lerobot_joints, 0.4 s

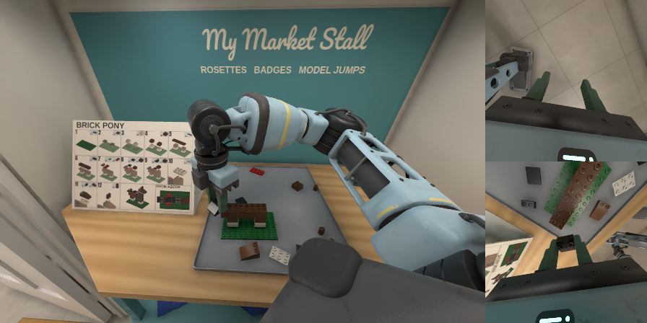R joints 132 51 -85 117 -77 99 -23, 446 -226 987, 0 0 -100, -100 0 0, 30. L joints 22 15 -69 26 -134 21 -156, -33 293 260, -32 0 -95, 1 100 0, 60. Torso joints 361. Base. Head -45 31. Camera 194 -64 1286, 61 -61 -52, -71 -71 0
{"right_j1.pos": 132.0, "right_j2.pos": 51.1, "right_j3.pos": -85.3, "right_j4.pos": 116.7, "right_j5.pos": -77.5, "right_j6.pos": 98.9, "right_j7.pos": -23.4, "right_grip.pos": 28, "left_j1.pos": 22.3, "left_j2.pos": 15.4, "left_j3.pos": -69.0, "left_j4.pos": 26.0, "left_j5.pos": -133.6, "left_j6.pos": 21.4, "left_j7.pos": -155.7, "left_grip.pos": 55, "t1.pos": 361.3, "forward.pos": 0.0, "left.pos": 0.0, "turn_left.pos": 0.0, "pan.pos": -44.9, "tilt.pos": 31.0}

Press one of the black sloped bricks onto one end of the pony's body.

{"right_j1.pos": 134.0, "right_j2.pos": 53.6, "right_j3.pos": -88.4, "right_j4.pos": 113.8, "right_j5.pos": -77.5, "right_j6.pos": 98.2, "right_j7.pos": 12.1, "right_grip.pos": 0, "left_j1.pos": 22.2, "left_j2.pos": 15.7, "left_j3.pos": -69.0, "left_j4.pos": 26.6, "left_j5.pos": -134.2, "left_j6.pos": 21.6, "left_j7.pos": -155.0, "left_grip.pos": 55, "t1.pos": 360.8, "forward.pos": 0.1, "left.pos": 0.1, "turn_left.pos": 0.0, "pan.pos": -44.9, "tilt.pos": 31.1}
